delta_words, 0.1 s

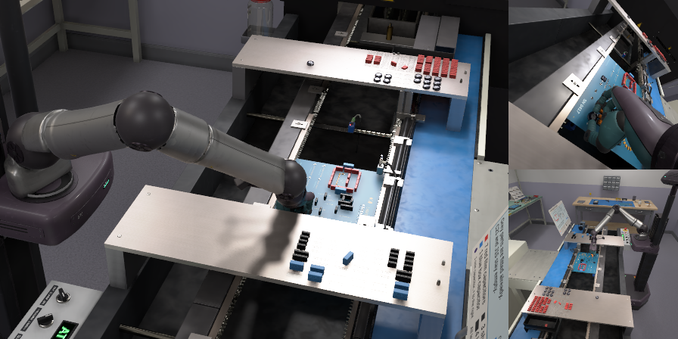R 90 1051 1300, 1 100 -2, 20 2 98, 7, tips 18 31 106, 18 62 108, 6 45 64, -10 42 57, -22 41 52. Base. Camera 1196, 1 57 82, 100 -1 0

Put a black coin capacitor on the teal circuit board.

R down 2 close 7t500503498i500496498m500500500r500500500l500500500
